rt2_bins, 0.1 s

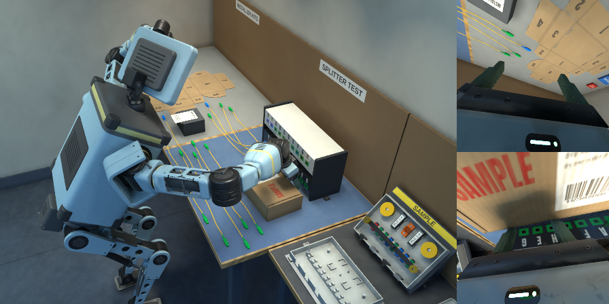R 650 -345 73, 41 2 -91, -6 100 -1, 70. L 446 423 275, 37 11 -92, -29 96 0, 110. Base. Camera -71 -1368 1149, 32 73 -61, 92 -40 0

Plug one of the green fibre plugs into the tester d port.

0 123 130 128 128 128 128 93 128 128 128 128 128 128 0 128 128 128
